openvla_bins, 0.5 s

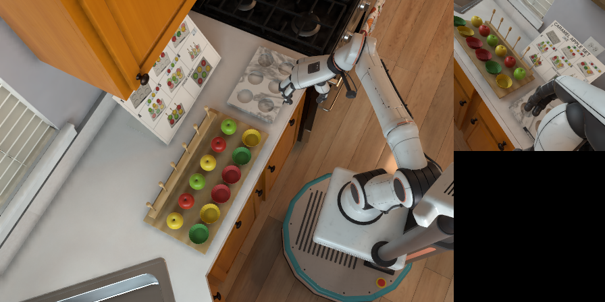R 264 -180 1446, 9 36 93, -99 -6 12, 78, tips 22 16 177, 34 115 178, 9 117 178, -14 57 94, -31 55 84. Base. Camera 1460, -8 -35 -93

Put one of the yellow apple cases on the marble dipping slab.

48 168 142 126 117 101 145 127 128 128 128 128 128 128 128 128 128 128 128 128 128 128 128 128 128
